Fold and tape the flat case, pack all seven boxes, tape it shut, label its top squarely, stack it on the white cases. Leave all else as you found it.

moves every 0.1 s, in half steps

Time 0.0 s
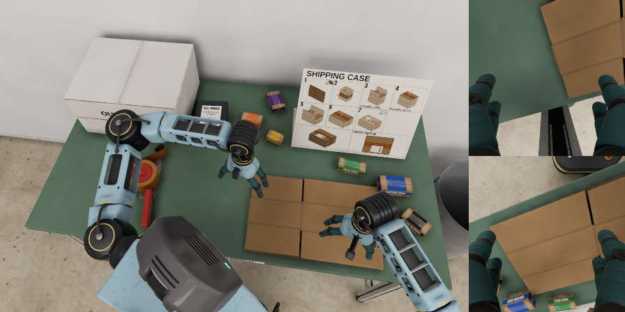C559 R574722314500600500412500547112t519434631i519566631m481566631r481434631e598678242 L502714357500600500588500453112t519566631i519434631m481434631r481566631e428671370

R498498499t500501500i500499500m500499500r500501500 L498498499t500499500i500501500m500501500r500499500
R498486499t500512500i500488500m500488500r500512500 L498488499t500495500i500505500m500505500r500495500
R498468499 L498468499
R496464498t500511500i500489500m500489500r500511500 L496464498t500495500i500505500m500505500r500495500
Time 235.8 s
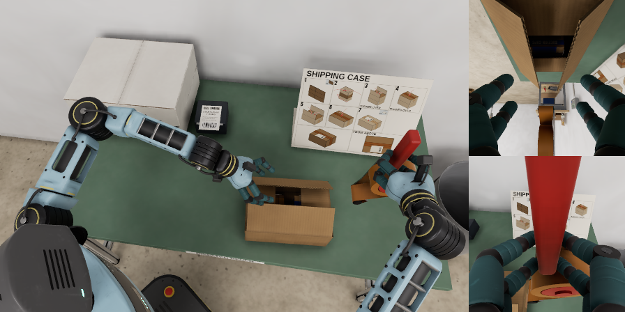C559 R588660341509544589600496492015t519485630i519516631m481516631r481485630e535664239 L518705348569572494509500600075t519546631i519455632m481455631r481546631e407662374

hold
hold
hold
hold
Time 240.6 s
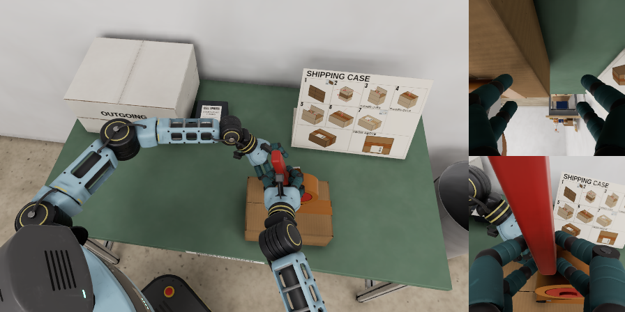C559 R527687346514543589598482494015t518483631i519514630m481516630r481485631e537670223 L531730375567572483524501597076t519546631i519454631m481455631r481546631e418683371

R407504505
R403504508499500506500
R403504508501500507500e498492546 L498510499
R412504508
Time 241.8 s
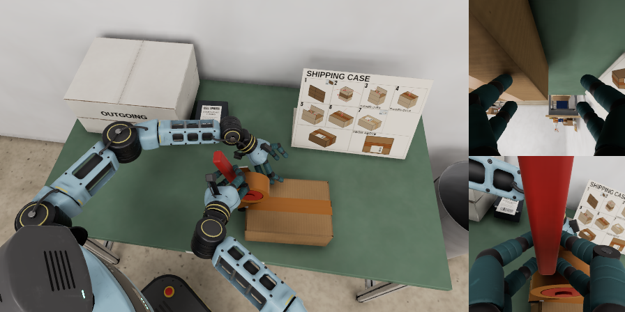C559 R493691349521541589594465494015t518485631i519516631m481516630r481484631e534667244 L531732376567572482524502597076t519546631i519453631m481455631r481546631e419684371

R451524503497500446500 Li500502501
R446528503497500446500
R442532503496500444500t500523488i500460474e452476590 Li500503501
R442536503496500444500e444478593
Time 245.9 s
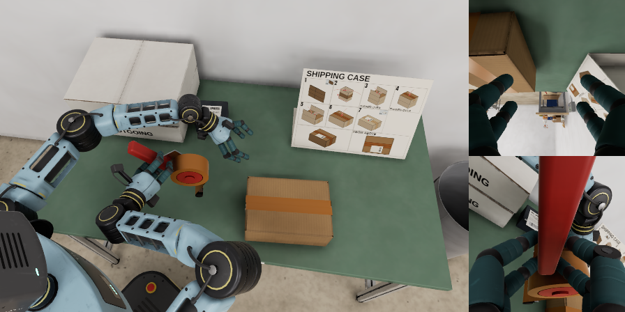C559 R442691360526533591576435502015t519486630i519517631m481515630r481484630e494645280 L499719391569571489515500599075t519546631i519454631m481455631r481546631e388678376

B492514510
hold
hold
hold
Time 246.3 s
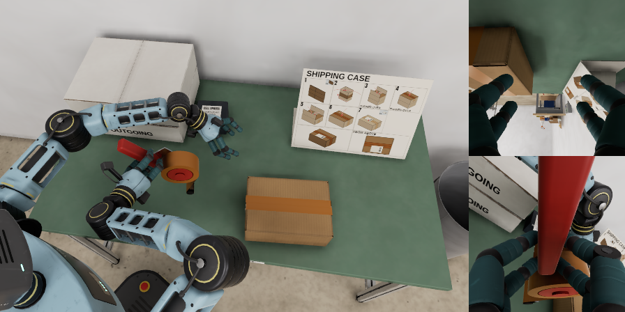C559 R439691361524534591577436503015t519486630i519517631m481515630r481484630e490646281 L495720392569572491513500599075t519546631i519454631m481455631r481546631e383678376

Rt499522490i501459471m501463474r501538477
Ri501459470m501463473r501538476
Ri501459470m501463473r501538476
Ri501459471m501463474r501538477
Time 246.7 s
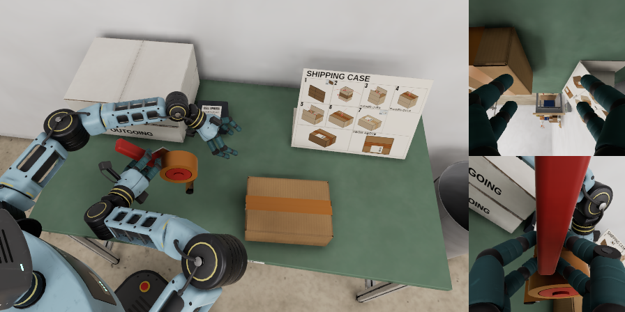C559 R437691361524534591576436503015t518485630i519517631m481515630r481484630e490645282 L494719393569572491513500599075t519546631i519454631m481455631r481546631e382678376

hold
Ri501460471m501463473r501538476
Ri501460471m501463474r501538476
hold
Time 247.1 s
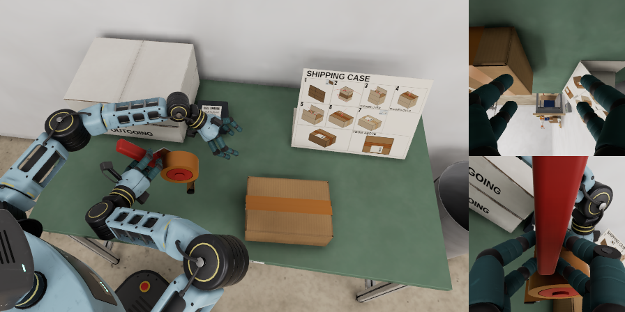C559 R438691361524534591576436503015t518485631i519516631m481515630r481483630e490645282 L494719393569572491513500599075t519546631i519454631m481455631r481546631e382678376

hold
hold
R490502497501506519500
R482508495502514539500
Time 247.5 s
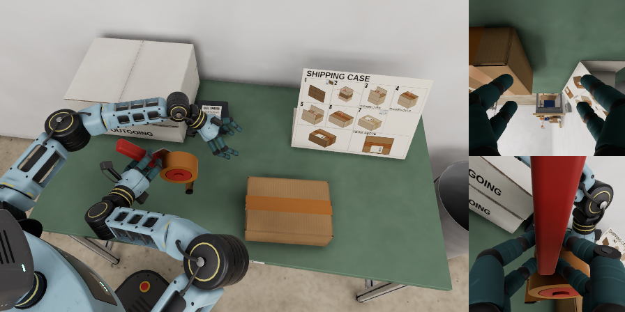C559 R437691361524535591580440502015t518485631i519516630m481515630r481483630e490646282 L494719393569572491513500599075t519546631i519454631m481455631r481546631e382678376

R475512496502520556500
R475514496501524562500
R474514498503524563500
R474514498503526563500
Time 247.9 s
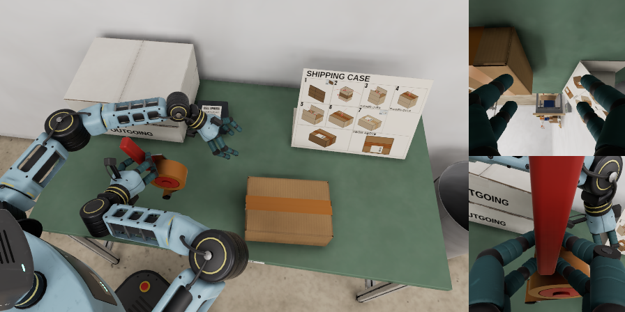C559 R433694361522542588595471490015t518485631i519516630m481515630r481483630e490653286 L494719393569572491513500599075t519546631i519454631m481455631r481546631e382678376

R472516497503528563500i501460471m501463474r501538476
R473516495500528564500i501460472m501463474r501538477
R475518496500530564500i501460472m501463474r501538477
R475518496500530561500i501460472m501463474r501538477
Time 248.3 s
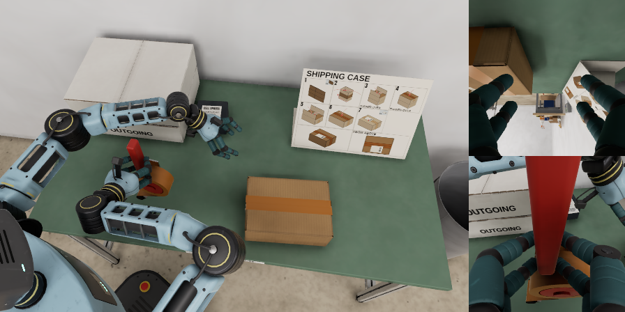C559 R429698361520550585596506474015t518485631i519516630m481515630r481484630e490661290 L494719393569572491513500599075t519546631i519454631m481455631r481546631e382678376

R477518497500532561500i501460472m501463474r501538477
R480520496500534561500t500524489i501461472m501463474r501538476
R480520496500534561500i501461472m501463474r501538476
R480522496499536558500i501461472m501463474r501538476
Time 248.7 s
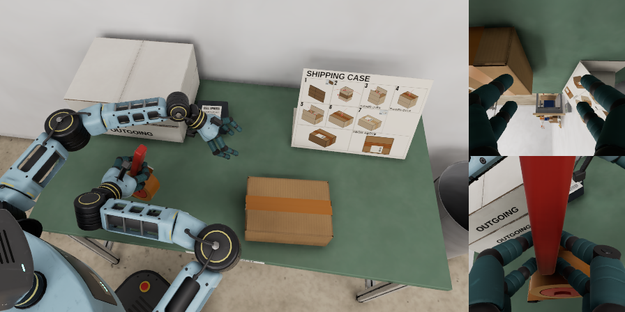C559 R426701361517556581582537457015t518484631i519516630m481515630r481484630e489669293 L494719393569572491513500599075t519546631i519454631m481455631r481546631e382678376

R481522497499538558500i501461472m501463473r501538476
R482524495497538557500t500524488i501461472m501463473r501538476
R484524496496540559500i501461472m501463473r501538476
R486526497496540559500i501461472m501463473r501538476
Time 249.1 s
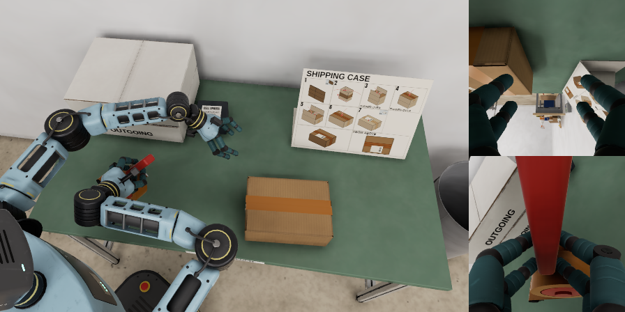C559 R423706360515563576555559440015t518484631i519515630m481515630r481484630e487677296 L494719393569572491513500599075t519546631i519454631m481455631r481546631e382678376

R488526496497542557500i501461472m501463473r501537476
R490528497495542556500i501461472m501462473r501537476
R492528498495544556500i501462473m501462474r501537476
R493528496495544556500i501462473m501463474r501537476
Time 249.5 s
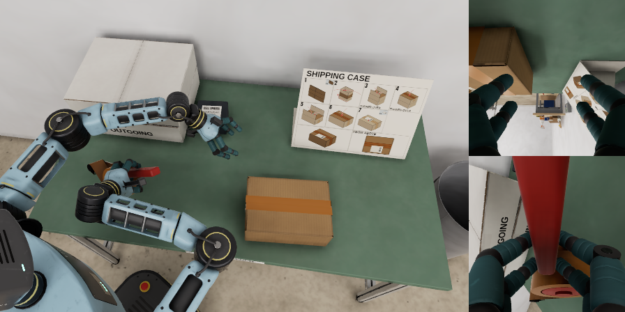C559 R421711360512569571518569430015t518484631i519515630m481515630r481484630e485686297 L494719393569572491513500599075t519546631i519454631m481455631r481546631e382678376

R495528497494546554500i501462473m501463474r501537476
R495526497494546554500i501462473m501462474r501537476
R496528495494548551500i501462473m501462474r501537476e495526497
R497528496494548551500i501462473m501462474r501537476e501522494
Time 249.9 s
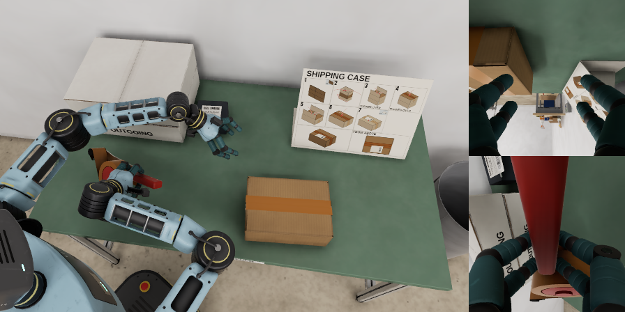C559 R420716360509575566479566428015t518484631i519515630m481515630r481484630e483694296 L494719393569572491513500599075t519546631i519454631m481455631r481546631e382678376

R499528497492550550500i501462473m501462474r501537476e498524495
R501528498492550550500i501462473m501462474r501537476
R499528497492550550500i501462473m501463473r501537476
R501528498491552547500i501462474m501462474r501537476e497524494
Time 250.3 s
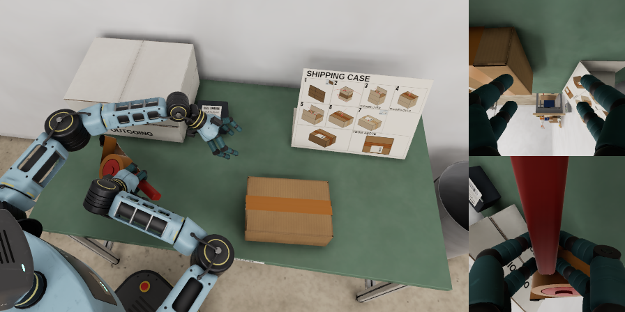C559 R420721360506580560443552436015t518484631i519515630m481515630r481484630e482699295 L494719393569572491513500599075t519546631i519454631m481455631r481546631e382678376

R499528497492552545500i501462474m501463474r501537476e497520494
R501528498490554545500i501462474m501463474r501537476
R499528497490554545500i501462474m501463474r501537476
R500528496488556544500i501462474m501463474r501537476
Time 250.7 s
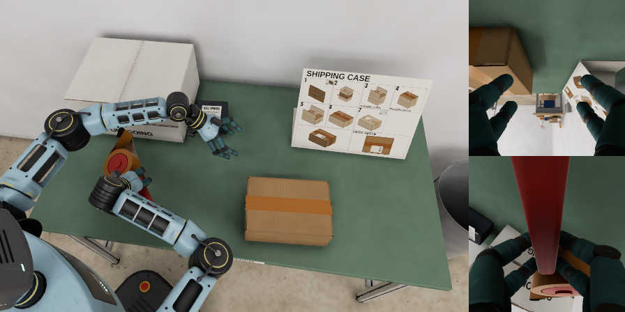C559 R420726360503585553416531455015t518484631i519515630m481515630r481484630e481703294 L494719393569572491513500599075t519546631i519454631m481455631r481546631e382678376

R502528496489556542500i501462474m501463474r501537476e489534492
R501528498490556540500i501462474m501463474r501538476e494520494
R501528498489556537500i501462474m501463474r501538476e494518494
R499526497490554536500i501462474m501463474r501538476e489522494
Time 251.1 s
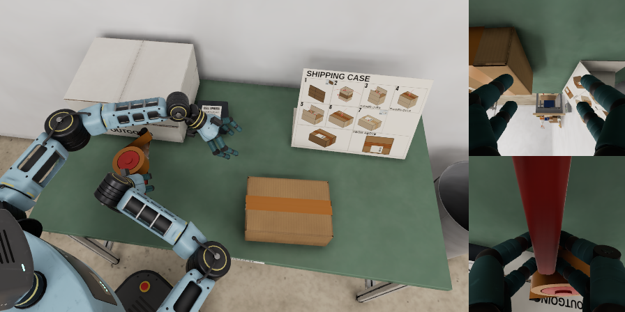C559 R420732360500589546402509483015t518484631i519515630m481515630r481484631e480707293 L494719393569572491513500599075t519546631i519454631m481455631r481546631e382678376

R499518497493540526500i501462474m501463474r501538476
Ri501462474m501463474r501538475
Ri501462474m501463474r501538475
Ri501462474m501463474r501538475
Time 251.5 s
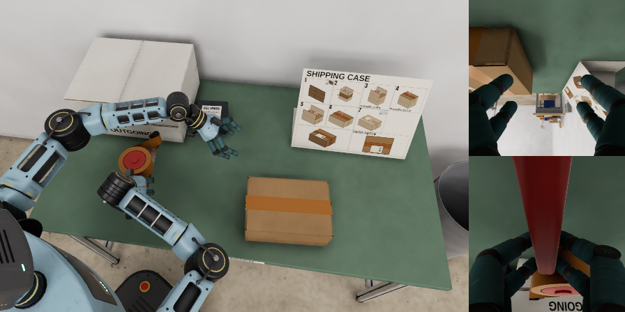C559 R420734360498590544400500497015t518484631i519515630m481515630r481484631e478710293 L494719393569572491513500599075t519546631i519454631m481455631r481546631e382678376

Ri501462474m501463474r501538475
Ri501462474m501463474r501538475
Ri501462474m501463474r501538475
Ri501462474m501463474r501538475
R500494496i501462474m501463474r501538475
Ri501462474m501463474r501538475
Ri501462474m501463474r501538475
Ri501462474m501463474r501538475
R501496498i501462474m501463474r501538475
Ri501462474m501463474r501538475
Ri501462474m501463474r501538475
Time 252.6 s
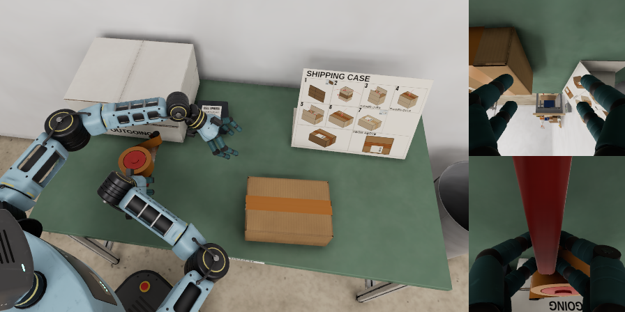C559 R420734360498590544400500496015t518484631i519515630m481515630r481484631e478710293 L494719393569572491513500599075t519546631i519454631m481455631r481546631e382678376

R499520497i501462474m501463474r501538475
R499566497i501462474m501463474r501538475
R500596496i501462474m501463474r501538475
R500602496i501462475m501463474r501538475
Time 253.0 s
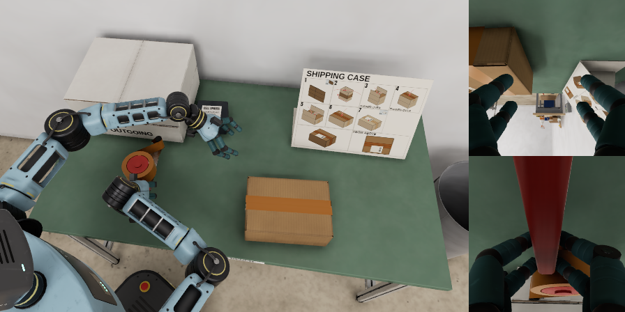C559 R420744361499590544400500497015t518484631i519515630m481515630r481484631e479713291 L494719393569572491513500599075t519546631i519454631m481455631r481546631e382678376

R500586496i501462475m501463474r501538475
R500568496i501463475m501463474r501538475
R498544495i501463475m501463474r501538475
R500524496i501463475m501463474r501538475
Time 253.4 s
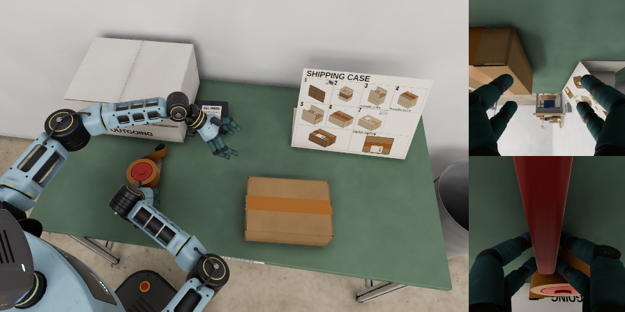C559 R420755360499590544400500497015t518484631i519515630m481515630r481484631e478718288 L494719393569572491513500599075t519546631i519454631m481455631r481546631e382678376

R500510496500500500500t500513495i501479490m501479490r501522490
Rt500499500i500499500m500501500r500500501
Rt500498500i500502500m500502500r500498500
Rt500496500i500504500m500503500r500496500
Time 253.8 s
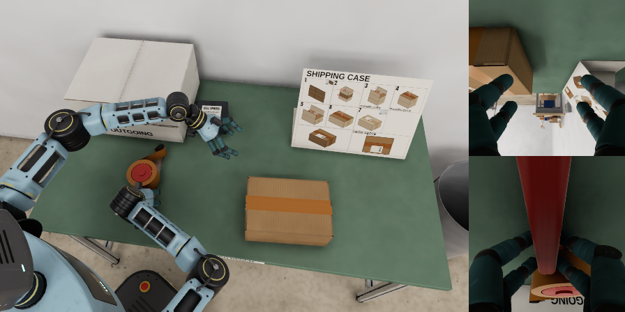C559 R420756360499590543400500497020t518482631i519518631m481518631r481482631e478718287 L494719393569572491513500599075t519546631i519454631m481455631r481546631e382678376

Rt500490500i500510500m500510500r500490500
Rt500484499i500517500m500516500r500484499
Rt500488500i500512500m500513500r500488500
Rt500494500i500507500m500507500
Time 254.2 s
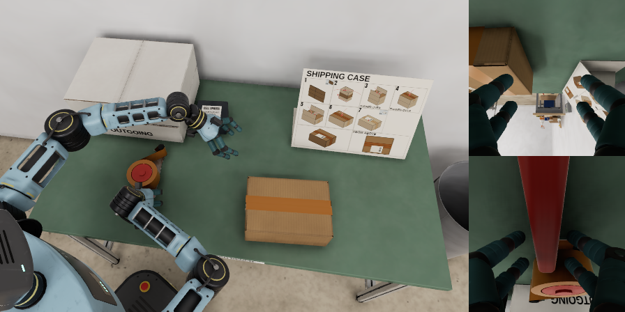C559 R420756360499590544400500497048t518467631i519531631m481531631r481469631e478718287 L494719393569572491513500599075t519546631i519454631m481455631r481546631e382678376

Rr500498500
hold
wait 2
R503448499t500505500i500495500m500495500r500505500 L453478491512504504500t500488500i500512500m500511500r500489500
R510398503503498495500t500510500 L404456485522508505500
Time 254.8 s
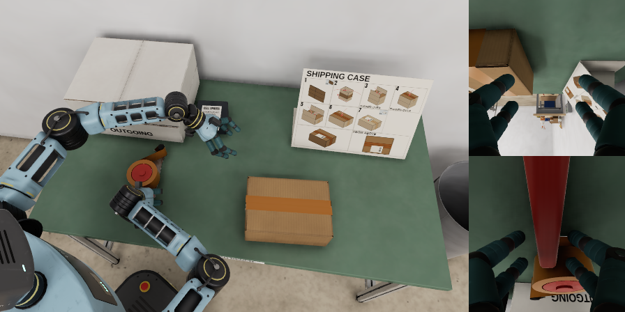C559 R421752360499590544400500497045t518469631i519530631m481530631r481469631e479718287 L491718392568573492514497599065t519540631i519459631m481459631r481542631e381677377

R537372511506494480500t500505500r500505500 L365440481531512510500t500488500i500512500m500511500r500489500
R568382520511488463500t500505500i500495500m500495500r500505500 L349434477533514511500t500488500i500512500m500512500r500488500
R605416533511486449500t500503500i500495500m500495500r500505500 L348434476534516513500t500488500i500512500m500512500r500488500
R631452540512486443500r500505500 L349436477534518513500t500495500i500510500m500511500r500489500
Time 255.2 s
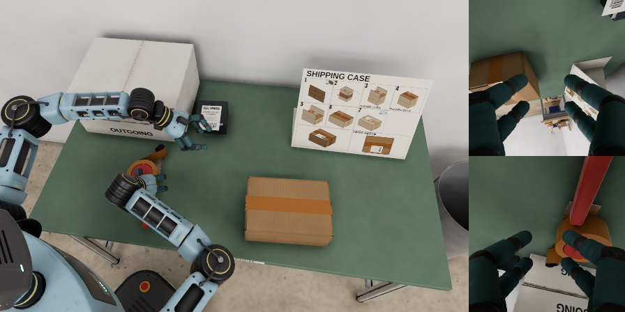C559 R433735364513586549402520491032t518476631i519525631m481525631r481475631e483708291 L467707390565576502521480596037t519525631i519473631m481472632r481528631e359668381

R648478544508486441500t500506498i500493498m500493498r500508498 L349436477533518515500t500495500i500505500m500506500r500494500
R653492545507486440500t500501500i500499500m500499500r500501500 L348436479534518518500t500497499i500503499m500504499r500496499
R655496545503488438500 L347434478533516520500t500492498i500510497m500510497r500490497
R656498546503488438500r500498501 L348434476533516520500t500499500i500502500m500501500r500498500
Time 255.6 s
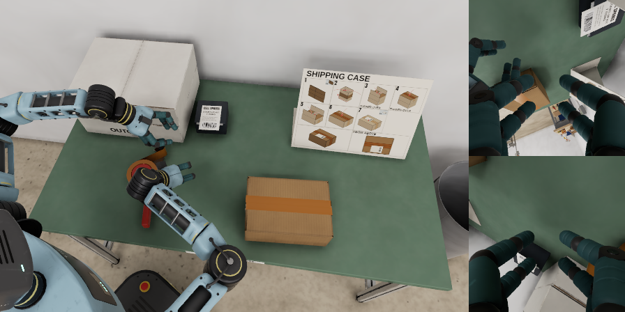C559 R458734372537576553415551485028t518478631i519522630m481522630r481478631e490700289 L443697387559580511532464588024t519520630i519480630m481480630r481520630e337665377

R656500546501490437500m500501501e532444490 L348434476531518519500
R656500546499490438500e524438497 L349434477530518520500r500503501
R658500547497492437500e512430507 L348434479530518520500
R656504546494494438500e499434515 L351436478529518522500i500499500m500499500
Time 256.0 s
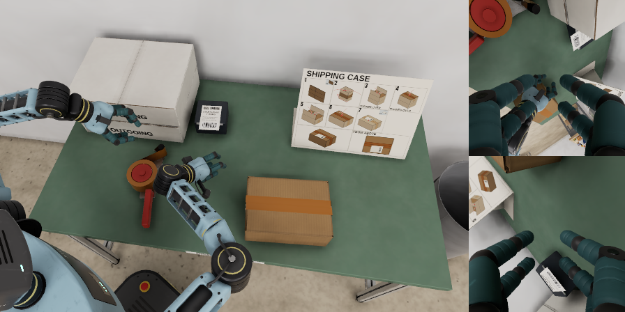C559 R483734381557561555438576480029t518478631i519523631m481523631r481477631e495691288 L418686384553582520543453577028t519522631i519478631m481478631r481522631e319667370

R653516545492496437500e482440526 L364444478525516520500
R640528540491498441500e471472530 L386452480522514518500
R600524528493500458500e472490524 L425468488513510514500
R556512514497500476500 L461482493
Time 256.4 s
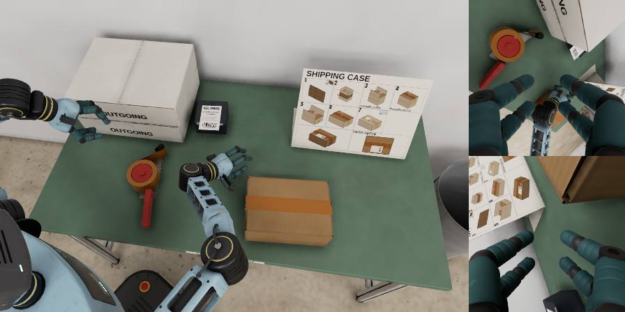C559 R504737387573544553463590475029t518478631i519523631m481523631r481477631e492684292 L401679382548584526552448568028t519522631i519478631m481477631r481522631e309671363

hold
hold
R501500498 L497498496
L499498497502500501500
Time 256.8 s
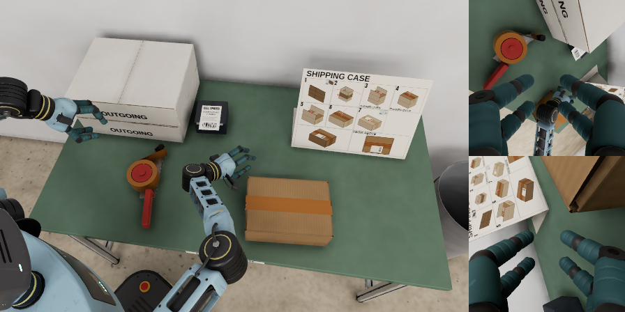C559 R506738387574542553466591475029t518478631i519523631m481523631r481477631e491684292 L400679382547584526554449567028t519522631i519478631m481477631r481522631e309671362

hold
hold
B500498502
B500492510
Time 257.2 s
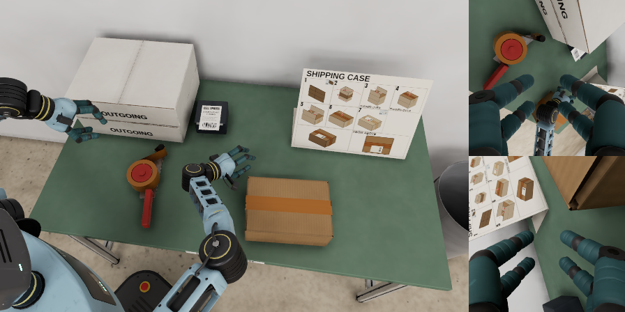C559 R505738388573542553466591475029t518478631i519523631m481523631r481477631e491684293 L400679382547584527553449567028t519522631i519478631m481477631r481522631e309671362

B501482520
B502473531
B503464540
L503498495 B503457549
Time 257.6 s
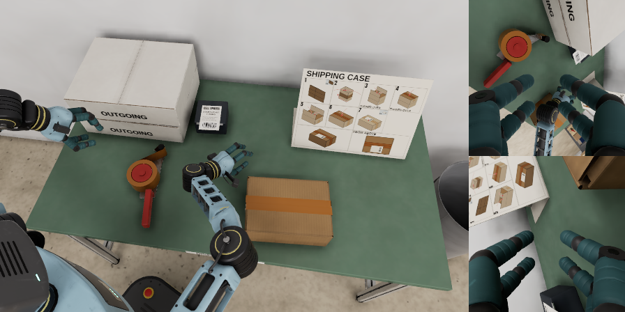C559 R503738392567542561469591472029t518478631i519523631m481523631r481477631e497684295 L398679375544584532546449573028t519522631i519478631m481477631r481522631e310671348

B504450557
B506444564
B507439570
B507436574
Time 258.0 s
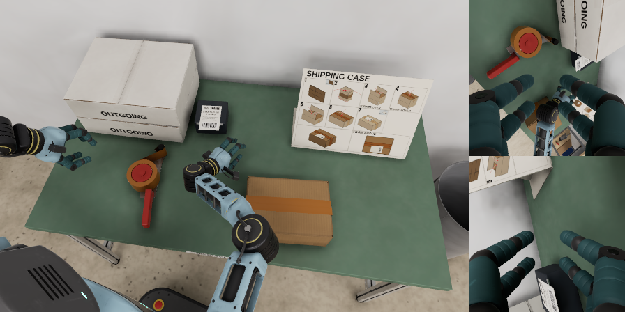C559 R496738398554542573475591466029t518478631i519523631m481523631r481477631e510684302 L397679361536584540530449580028t519522631i519478631m481477631r481522631e315671318

B507433577
B507432578
B507433578
B507434576
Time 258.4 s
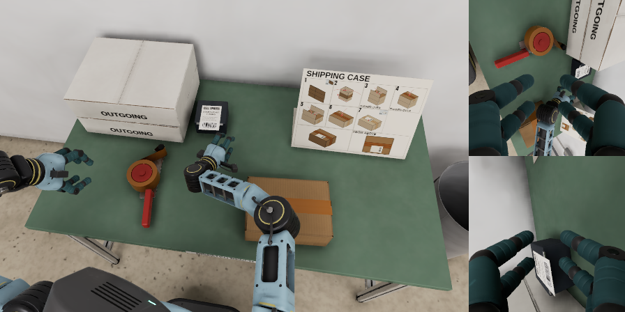C559 R487738404535542584484591461029t518478631i519523631m481523631r481477631e523684315 L400679344526584547510449585028t519522631i519478631m481477631r481522631e330671284

B507437572
B506441568
B505446562
B504452555
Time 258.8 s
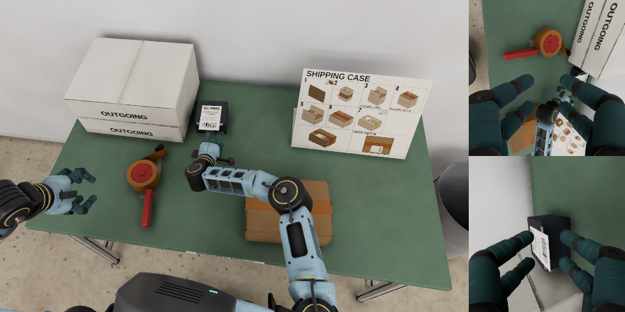C559 R478738408517542589492591458029t518478631i519523631m481523631r481477631e531684328 L405679332516584551493449586028t519522631i519478631m481477631r481522631e350671257

B504459547
B503467538
B502476527
B501486517
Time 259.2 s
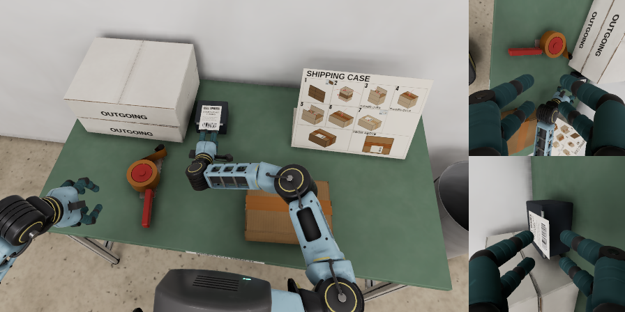C559 R474738409508542590496591458029t518478631i519523631m481523631r481477631e535684336 L409679326510584553484449585028t519522631i519478631m481477631r481522631e363671244

B500494507
hold
hold
hold
